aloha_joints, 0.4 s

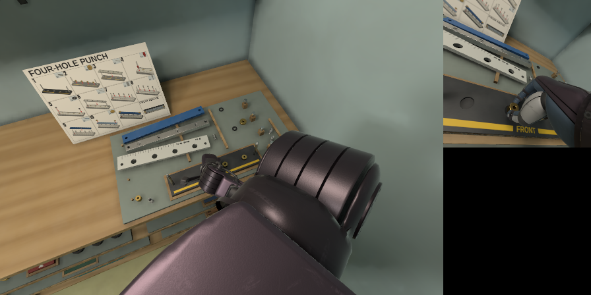R joints -23 13 -8 119 -23 -69 69, 329 -225 53, 13 8 -99, 66 -75 2, 7, tips 12 26 104, 13 53 105, 6 38 53, -8 36 47, -18 35 42. Torso joints 814. Base. Head -48 60. Camera 93 -52 718, 33 -37 -87, -75 -67 0
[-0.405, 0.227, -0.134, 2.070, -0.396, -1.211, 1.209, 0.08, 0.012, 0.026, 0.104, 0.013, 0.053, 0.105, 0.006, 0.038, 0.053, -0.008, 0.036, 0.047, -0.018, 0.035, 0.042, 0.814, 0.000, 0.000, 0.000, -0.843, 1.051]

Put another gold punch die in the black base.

[-0.402, 0.224, -0.134, 2.042, -0.401, -1.188, 1.217, 0.00, 0.013, 0.039, 0.100, 0.015, 0.039, 0.101, 0.006, 0.037, 0.053, -0.008, 0.036, 0.046, -0.018, 0.034, 0.043, 0.814, 0.000, 0.000, 0.000, -0.841, 1.050]
